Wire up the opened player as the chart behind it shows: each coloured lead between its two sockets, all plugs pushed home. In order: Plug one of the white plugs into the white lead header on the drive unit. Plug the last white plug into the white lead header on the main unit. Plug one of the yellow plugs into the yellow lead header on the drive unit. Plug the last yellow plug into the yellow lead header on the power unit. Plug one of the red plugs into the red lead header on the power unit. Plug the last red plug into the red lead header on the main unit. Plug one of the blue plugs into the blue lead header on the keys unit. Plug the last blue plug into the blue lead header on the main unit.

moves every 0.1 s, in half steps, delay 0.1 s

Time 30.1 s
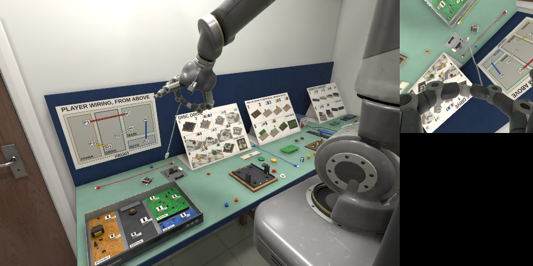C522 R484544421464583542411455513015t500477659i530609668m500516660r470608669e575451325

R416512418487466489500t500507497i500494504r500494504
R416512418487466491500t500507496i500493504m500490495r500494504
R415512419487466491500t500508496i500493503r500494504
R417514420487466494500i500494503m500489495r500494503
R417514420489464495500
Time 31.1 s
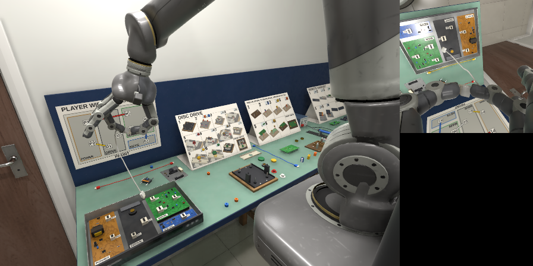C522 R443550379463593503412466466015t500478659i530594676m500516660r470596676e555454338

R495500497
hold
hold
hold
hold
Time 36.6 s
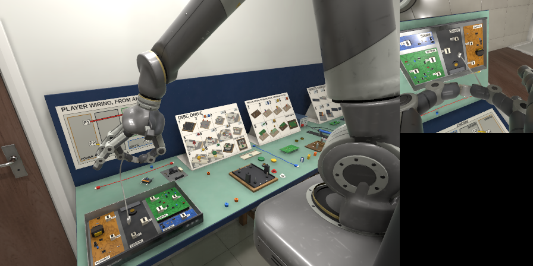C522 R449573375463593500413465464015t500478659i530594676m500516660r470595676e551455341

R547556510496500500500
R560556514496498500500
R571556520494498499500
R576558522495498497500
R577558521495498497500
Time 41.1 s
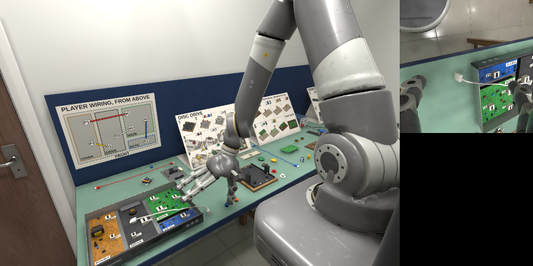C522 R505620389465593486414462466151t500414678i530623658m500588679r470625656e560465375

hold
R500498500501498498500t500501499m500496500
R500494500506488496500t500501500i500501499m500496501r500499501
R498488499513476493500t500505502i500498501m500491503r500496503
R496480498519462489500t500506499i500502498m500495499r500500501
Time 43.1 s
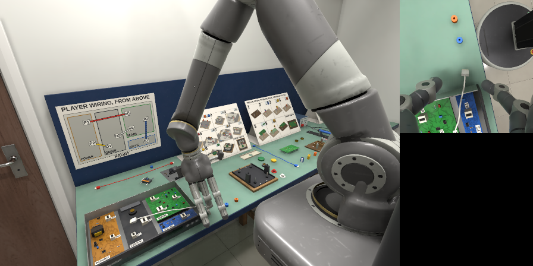C522 R499621390520598505528499404064t500447676i530621661m500535678r470624657e531467360

R504524500t500512500m500495500
Rt500512500m500495500
R500500500t500512500
Rt500512500
R500500500t500512500
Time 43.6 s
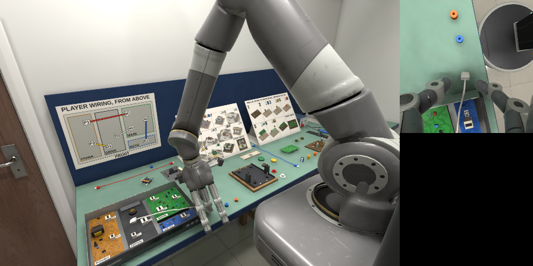C522 R500626390520598506529500404038t500464676i530621661m500525678r470624657e526471363

Rt500501500i500503497m500495499r500499501
Rt500503499i500501499m500491498r500497503
Rt500501500i500504496m500499500r500501500
Rt500506499i500503497m500497499r500498502
Rt500503500m500505501r500501499
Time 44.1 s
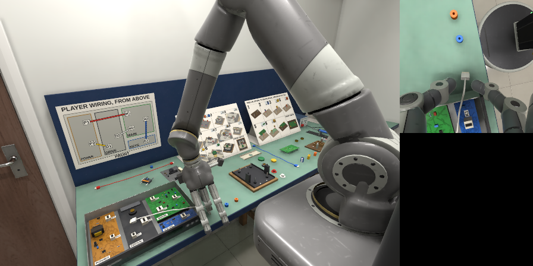C522 R500625390520598506529500404025t500471675i530620661m500519677r470624657e526471363

Ri500503497
Ri500503497
Ri500503497
R500504500i500503497
R504518502500502500500
R506532501i500505496
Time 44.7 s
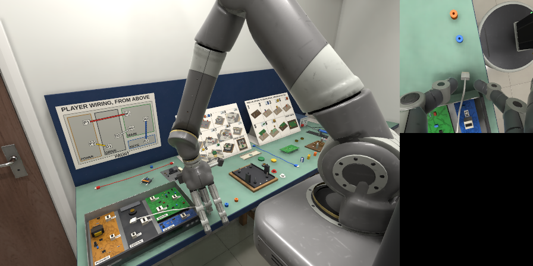C522 R500626390520598506528500404027t500473675i530616664m500523678r470624657e526471363

R504534500i500506495
R504526500i500505496
R502512501i500505496
Ri500505496
Ri500505496
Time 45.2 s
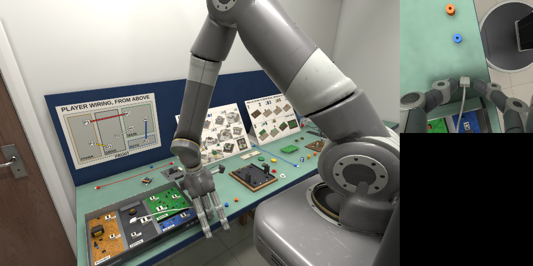C522 R501633390521598506528500404027t500473675i530620661m500523678r470625657e521475366

Rt500504500m500496500
hold
Rm500495500
Rt500504500m500496500
Rm500496500
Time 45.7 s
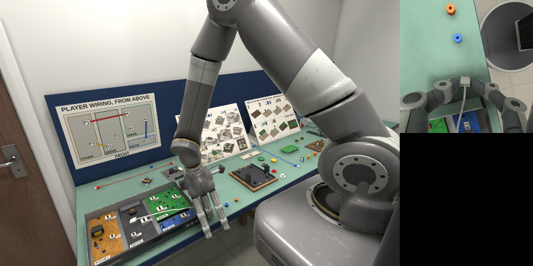C522 R501633390520598506528500404020t500477675i530623659m500520678r470625657e521475366

Rt500504500m500495500
Rt500499500m500499499
Rt500507497i500499500m500487494r500496503
R500496500t500515494i500496503m500476489r500493506
R500480500t500520492i500493506m500471486r500492506
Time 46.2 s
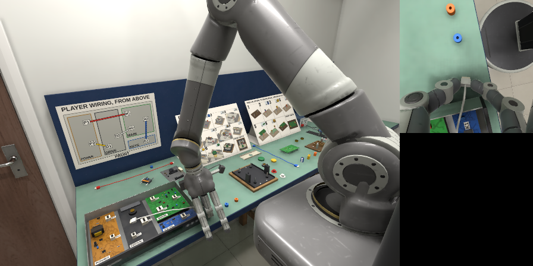C522 R501633390520598506528500404014t500478675i530622659m500516677r470623658e521475366

R498466499i500494505r500492506
R498462499t500520492i500495504r500492506
R498468499i500495503r500492505
R498482499t500519492i500496503r500492505
R500494500r500492505
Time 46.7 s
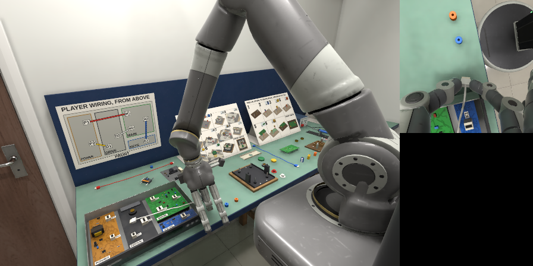C522 R500625390520598506528500404011t500480675i530610669m500515677r470611667e527470363

Ri500501499r500492505
Rr500492504
R498494499r500492504
R491470500r500493503
R485448499501504503500
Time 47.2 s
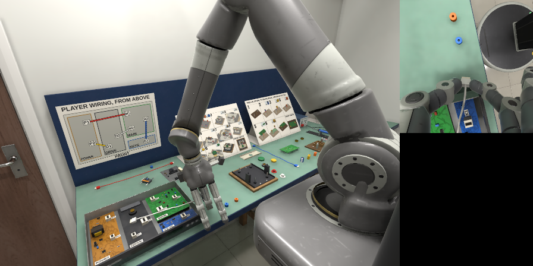C522 R500624390520598506528500404012t500480675i530603673m500515677r470599674e527470362

R478436496503518504500
R471438495504532504500
R467450495505540507500
R466460496504546509500
R469462495504550509500
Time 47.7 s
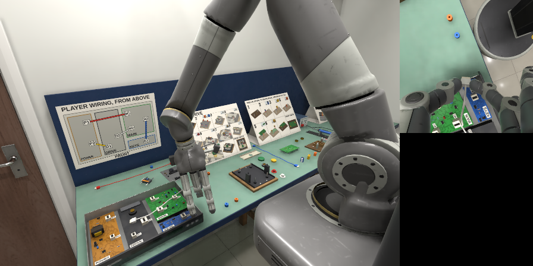C522 R493609389517598505507504400011t500480675i530603674m500515677r470595676e535463355

R469464495504550509500
R469464495504550509500
R470462496504550509500
R470462496503550508500
R473460496501550507500
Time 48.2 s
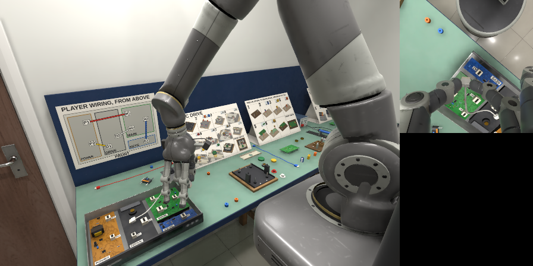C522 R484598388510599503459507409011t500480675i530603674m500515677r470595676e538460350

R475460496501550507500
R479458498501550507500
R483456498501548507500
R486454497500548509500
R487454498498550508500
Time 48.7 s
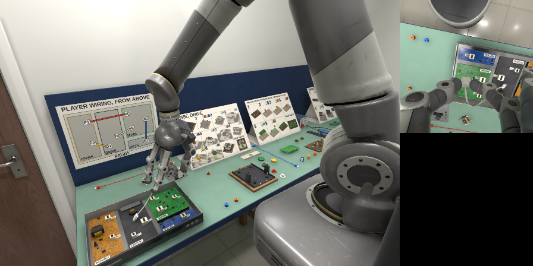C522 R478587387504600501421504439011t500480675i530603674m500515677r470595676e542458346

R492452498499550506500
R492452498497550505500
R490452497496550507500
R489452499496550507500
R491452500495550506500
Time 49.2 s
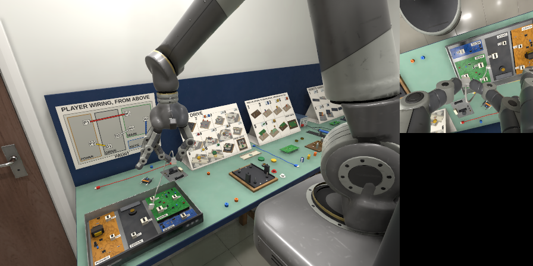C522 R475573386497600499401497483011t500480675i530603674m500515677r470595676e549455341

R496456498495548506500
R501460498495548506500
R511468496493550505500
R522476496491550504500
R536486496491548504500
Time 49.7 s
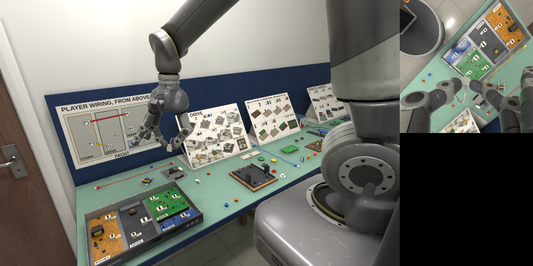C522 R474562386490599498405491531011t500480675i530603674m500515677r470595676e556453338

R543494495493548505500
R547498495491550504500
R549498496489548504500
R550498494489548504500
R550498494489548504500
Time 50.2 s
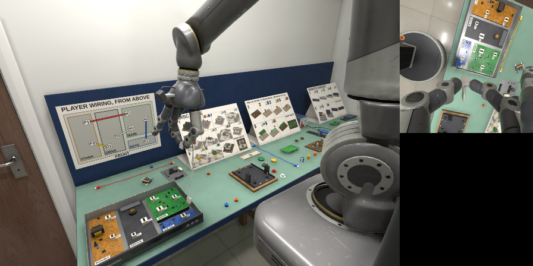C522 R486560384484599495431492572011t500480675i530603674m500515677r470595676e568451332

R550498494488548505500
R547500495487546503500
R538500496490536502500e534502486
R526500497493524501500
R513500497496512500500
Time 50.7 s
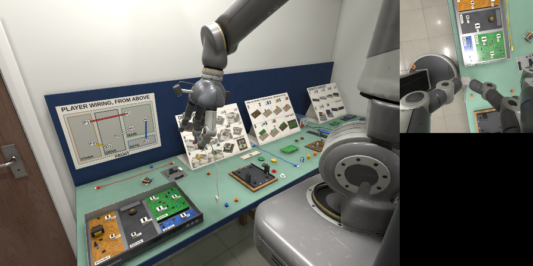C522 R498560383477597494468499595011t500480675i530603674m500515677r470595676e579451325

hold
hold
hold
hold
hold
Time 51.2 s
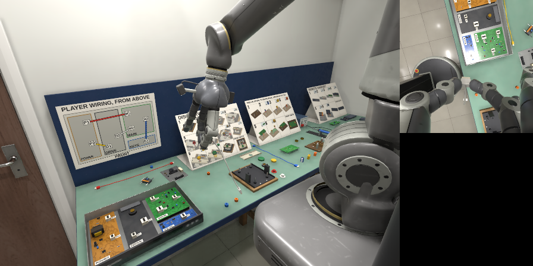C522 R500560382477597493473500596011t500480675i530603674m500515677r470595676e581452325

hold
hold
hold
hold
hold
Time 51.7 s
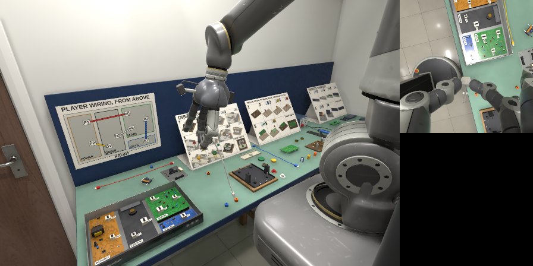C522 R500560382477597493473500596011t500480675i530603674m500515677r470595676e580452325

hold
hold
hold
hold
hold
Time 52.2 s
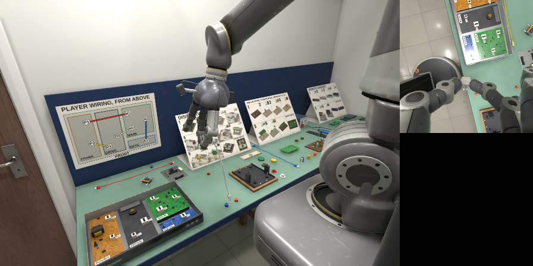C522 R500560382477597493473500596011t500480675i530603674m500515677r470595676e580452325

hold
hold
hold
hold
hold
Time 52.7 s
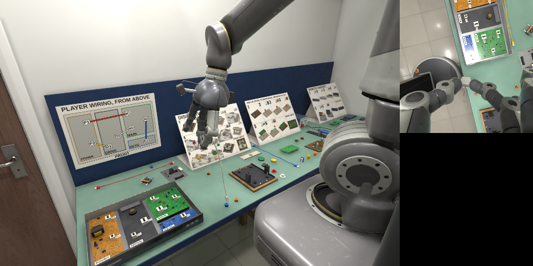C522 R500560382477597493473500596011t500480675i530603674m500515677r470595676e580452325

hold
hold
hold
hold
Rt500520491m500473487
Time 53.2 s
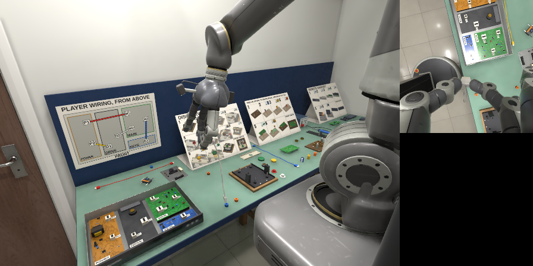C522 R500560382477597493473500596011t500480675i530603674m500515677r470595676e580452325

hold
hold
hold
hold
hold
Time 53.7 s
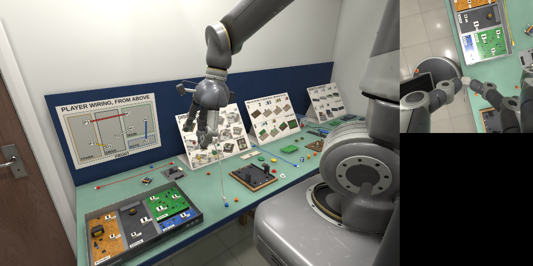C522 R500560382477597493473500596011t500481675i530603674m500515677r470595676e580452325

hold
hold
hold
hold
hold
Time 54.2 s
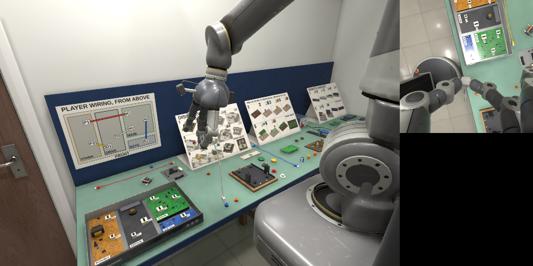C522 R500560382477597493473500596011t500481675i530603674m500515677r470595676e580452325

hold
hold
hold
hold
R488520496
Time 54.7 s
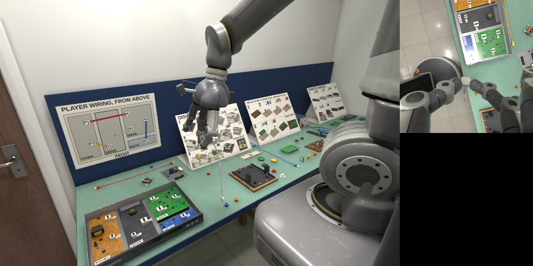C522 R500560382477597493473500596011t500481675i530603674m500515677r470595676e580452325

R477542493
R470556489
R470558489503500499500
R475556492504498496500
R474552494505494494500
